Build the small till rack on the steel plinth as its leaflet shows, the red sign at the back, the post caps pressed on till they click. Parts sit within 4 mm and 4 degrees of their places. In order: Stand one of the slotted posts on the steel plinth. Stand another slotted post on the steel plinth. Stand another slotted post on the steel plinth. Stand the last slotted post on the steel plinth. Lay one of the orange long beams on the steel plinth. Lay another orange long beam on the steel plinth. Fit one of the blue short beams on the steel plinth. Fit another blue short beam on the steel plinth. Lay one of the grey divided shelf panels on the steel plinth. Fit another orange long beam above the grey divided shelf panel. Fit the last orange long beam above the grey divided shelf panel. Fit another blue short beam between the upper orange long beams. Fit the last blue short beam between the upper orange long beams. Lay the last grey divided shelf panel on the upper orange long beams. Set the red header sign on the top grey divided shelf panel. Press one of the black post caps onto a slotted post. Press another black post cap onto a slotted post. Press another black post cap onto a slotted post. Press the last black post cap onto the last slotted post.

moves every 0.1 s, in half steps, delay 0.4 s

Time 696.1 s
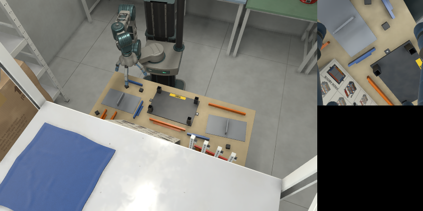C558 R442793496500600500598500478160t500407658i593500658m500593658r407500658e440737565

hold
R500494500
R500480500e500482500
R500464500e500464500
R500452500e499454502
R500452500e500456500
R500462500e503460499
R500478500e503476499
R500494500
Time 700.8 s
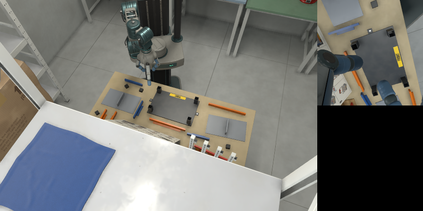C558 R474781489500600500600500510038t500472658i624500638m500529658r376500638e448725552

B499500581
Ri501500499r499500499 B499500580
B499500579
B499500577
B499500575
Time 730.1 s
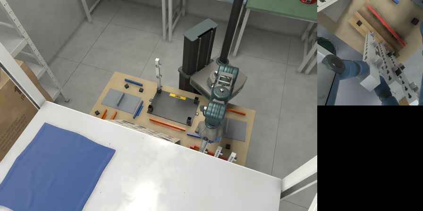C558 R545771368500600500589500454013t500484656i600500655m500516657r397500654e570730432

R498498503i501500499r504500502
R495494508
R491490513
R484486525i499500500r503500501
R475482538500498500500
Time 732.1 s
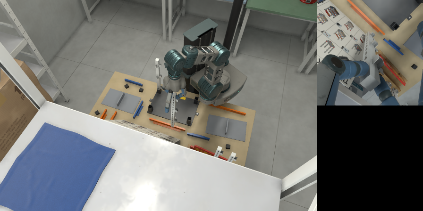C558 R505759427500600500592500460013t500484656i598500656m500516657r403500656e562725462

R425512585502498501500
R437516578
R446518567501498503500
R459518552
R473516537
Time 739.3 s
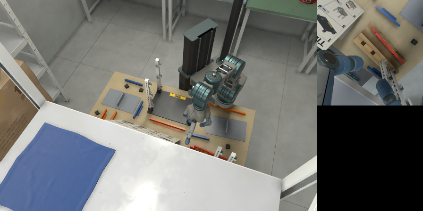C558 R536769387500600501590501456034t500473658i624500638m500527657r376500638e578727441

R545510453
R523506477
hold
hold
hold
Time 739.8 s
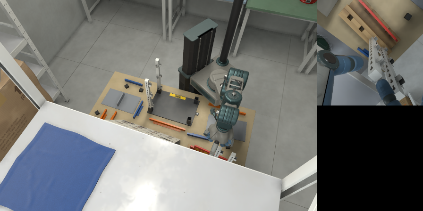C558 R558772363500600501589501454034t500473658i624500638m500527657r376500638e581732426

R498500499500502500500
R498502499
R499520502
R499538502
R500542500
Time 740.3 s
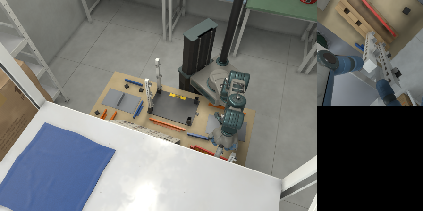C558 R561773360500600500589500455034t500473658i624500638m500527657r376500638e582733424

R500538500
R500530500
R500520500
R500510500
hold
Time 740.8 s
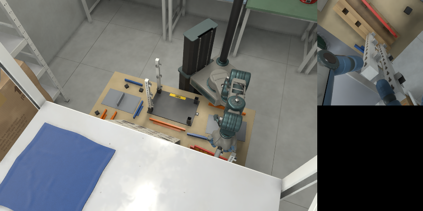C558 R561780360500600500589500454034t500473658i624500638m500527657r376500638e584733426

hold
hold
Rt500506500m500495500
hold
Rt500506500
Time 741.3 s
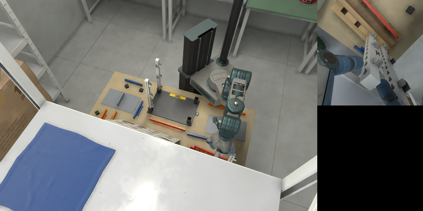C558 R561784360500600500589500454034t500473658i624500638m500527657r376500638e585732427

Rt500506500m500495500
Rt500506500m500495500
Rt500506500m500495500
Rm500495500
Rt500508495i499500501m500488494r501500501
Rt500515491i496500504m500476486r504500504
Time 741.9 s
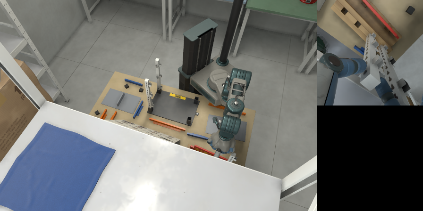C558 R561784360500600500589500454023t500480658i624500638m500522657r376500638e585732427

Rt500521486i493500506m500468478r507500506
Ri493500506r507500506
Rt500521487i493500506r507500506
R500492500t500521488i493500505r507500505
R500482500i493500505r507500505
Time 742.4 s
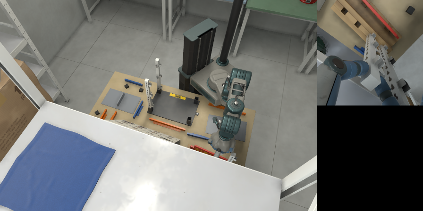C558 R561784360500600500589500454015t500484657i623500639m500518658r377500639e585732427

R500472500i494500504r506500505
R500464500i493500504r507500505
R500460500i494500504r506500504
R500458500i494500504r501500501
R500464500i494500503m500469479r498500499
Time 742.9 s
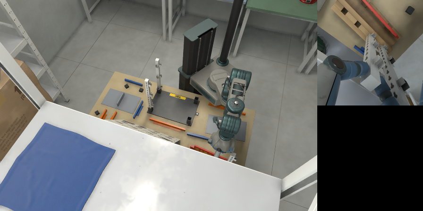C558 R561783360500600500589500454013t500485657i612500648m500517657r388500648e584732427

R500474500i498500501r498500499
R500484500
Ri498500501r499500499
hold
hold
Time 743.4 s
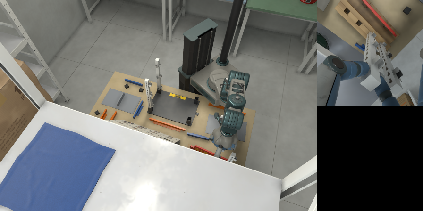C558 R561773360500600500589500454013t500485657i604500653m500517657r393500651e582733424

R499498502500502500500
R498496503500504500500
R497494508500508500500
R496492514500512500500i498500501
R492486523500520500500
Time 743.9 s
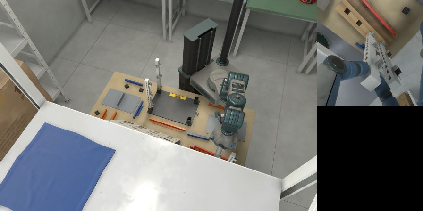C558 R561771360500600500589500454013t500485657i601500655m500517657r391500650e581734423

R487482534500528500500
R483476548500538500500
R481472562500544500500
R481470576500550500500
R481470588500554500500
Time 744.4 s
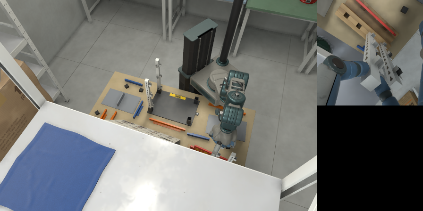C558 R559769363500600500584500445013t500485657i600500655m500517657r391500650e581733426

R484474597502556501500
R490478603502558501500
R492484607503558499500
R492488610503560499500
R492494607503562499500
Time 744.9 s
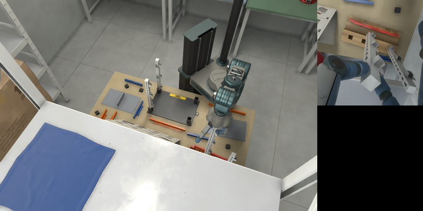C558 R554762381500600499553499415013t500485657i599500655m500517657r391500650e585727439

R493498605502564501500
R492502600502566501500
R491504597503568499500
R486506594503570499500
R484508590503570499500
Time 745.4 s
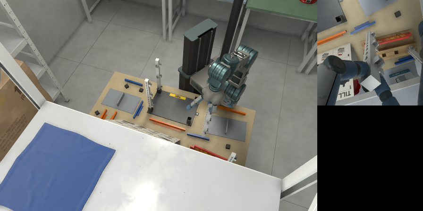C558 R552759409500600499500499400013t500485657i599500656m500517657r391500650e596725458

R483510584503572499500
R482510582503572499500
R482508582503572499500
R487506582503572499500
R492506581503568499500
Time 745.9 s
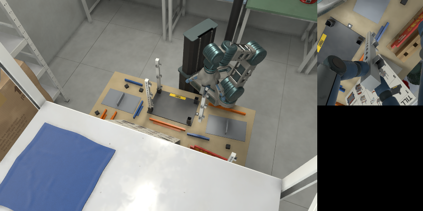C558 R549761435500600499440499420013t500485657i599500656m500517657r391500650e608727463

R497504582503564499500
R502502580503560499500t500520488m500468478e472502441
R507500577503556499500
R513500568503546499500
R513500561504538498500
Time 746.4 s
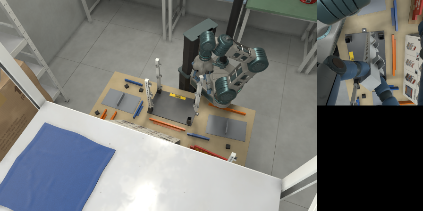C558 R545763457500600499403499474013t500485657i599500656m500517657r391500650e610731453

R513500549502530497500
R512502539501524498500
R510506528503516499500
R507508519503510499500
R503508509501506498500
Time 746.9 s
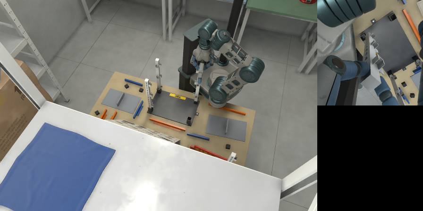C558 R547764476499600499402499522013t500485657i599500656m500517657r391500650e600731439

R501508506
R501506503
R500504500
R500502500
hold
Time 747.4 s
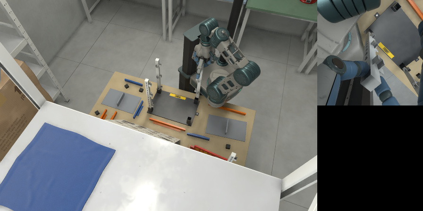C558 R550766483500600500407500536013t500485657i599500656m500517657r391500650e594731435

R500500500
hold
hold
hold
R500502500
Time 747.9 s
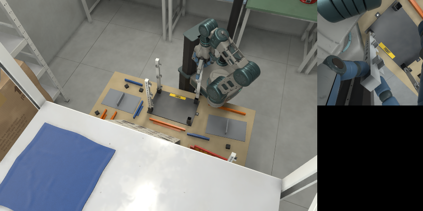C558 R550767483500600500407500536013t500485657i599500656m500517657r391500650e594731434

R500506500500502500500
R497508501
R497508501
R497506501
R498506499t500519489
R500508500
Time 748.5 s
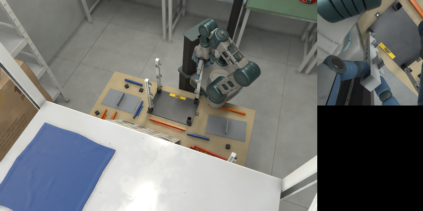C558 R550768483500600500407500536013t500485657i599500656m500517657r391500650e595732434

R500508500
R500510500
R500512500
hold
R500502500
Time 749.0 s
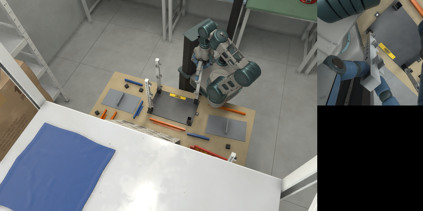C558 R549770483500600500407500536013t500485657i599500656m500517657r391500650e595732434

hold
hold
R503504499
R503512499
R503520499501500503500
R503524499
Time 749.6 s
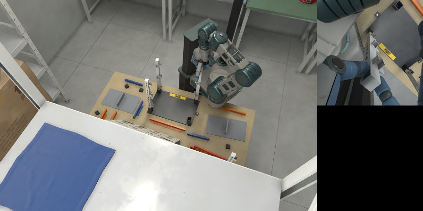C558 R549773483500600500407500536013t500485657i599500656m500517657r391500650e596732434

R504528498
R501530498
R501528498
R502524501e503506495
R500518500
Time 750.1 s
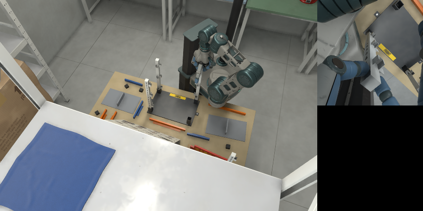C558 R550777483499600500407499536013t500485657i599500656m500517657r391500650e599733433

R498512499m500467477
hold
hold
hold
Rt500510495m500482490
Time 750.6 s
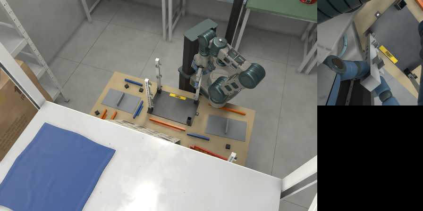C558 R550784483499600500407499536013t500485657i599500656m500517657r391500650e601734433

R502502501t500499500m500501500
R500500500t500498500m500502500
R500498500t500496500m500504500
R500486500t500491500i507500496m500508500r496500497
R500472500t500490500i514500491m500509500r493500495
R500460500t500493500i518500488m500505500r490500492
R499454497500496500500t500498500i514500490r490500492
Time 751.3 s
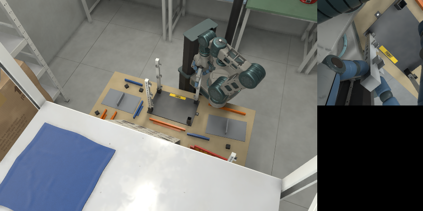C558 R550784483499600500407499536017t500483657i599500656m500519657r391500650e601734433

R499464483500476500500i511500492r491500493
R499478461498456499500i507500494
R499482440498444499500i506500496r496500497
R497484424500442500500i505500496
R498484415500442500500
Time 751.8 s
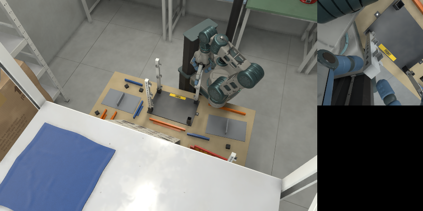C558 R550776482499600500406499535035t500473657i614500646m500527657r382500644e599733433

R502484410498442499500
R502486406497440501500
R503488404497440501500
R507490402497438501500
R510492401497436501500
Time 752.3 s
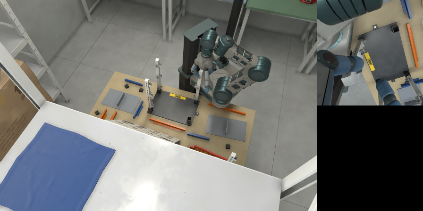C558 R550771466500600501401500488034t500474657i624500638m500527657r376500639e613733445

R513496401497436501500
R514498402496436499500
R517500401496436499500
R518500399497436501500
R521500399498436499500
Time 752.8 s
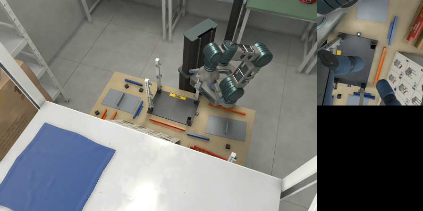C558 R551768440500600501423501436034t500474657i624500638m500527657r376500638e614729463

R522500397497436498500
R523500396497438498500
R528500396497438501500
R529502394497440501500
R530504396498442499500
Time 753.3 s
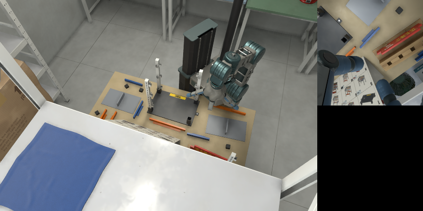C558 R556767414500600501473501404034t500474657i624500638m500527657r376500638e604725462

R530508396498442499500
R532512397497444498500
R535514399497444498500
R536518402498444499500
R534520408498442499500
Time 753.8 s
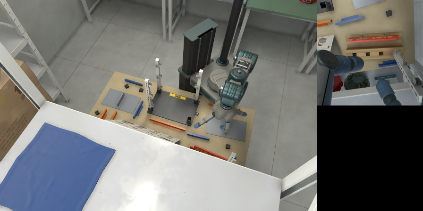C558 R563767386499600501529501404034t500474657i624500638m500527657r376500638e593726447

R532520418498444499500
R522514445498454499500
R510508471496468499500
R502502489496484499500
R499500497498494499500
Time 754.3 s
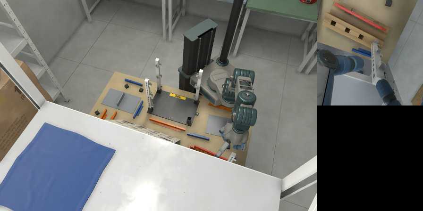C558 R573771360500600501574501433034t500474657i624500638m500527657r376500638e588733425

hold
hold
R500520500
R500540500
R500544500
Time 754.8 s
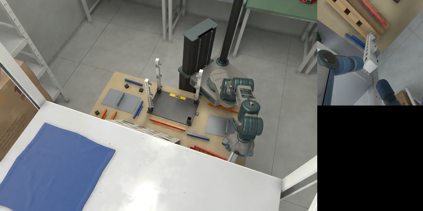C558 R576773352500600500589500454034t500474657i624500638m500527657r376500638e587737417

R500538500
R500530500
R500520500
hold
R500502500
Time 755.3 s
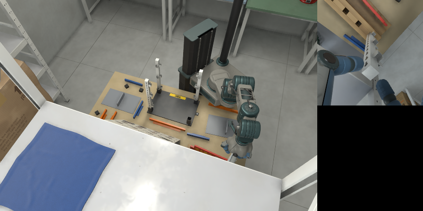C558 R576780352500600500589500454034t500474657i624500638m500527657r376500638e588736420

hold
hold
Rt500504500m500495500
hold
Rt500504500
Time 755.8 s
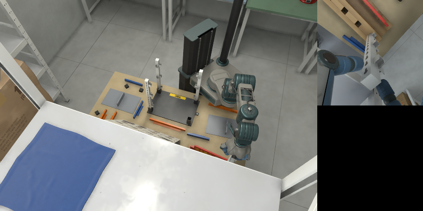C558 R576784352500600500589500454034t500474657i624500638m500527657r376500638e589735421

Rt500504500m500495500
Rt500504500m500495500
Rt500504500
Rt500504500m500495500
Rt500504500m500495500
Rt500504498i499500501m500493497
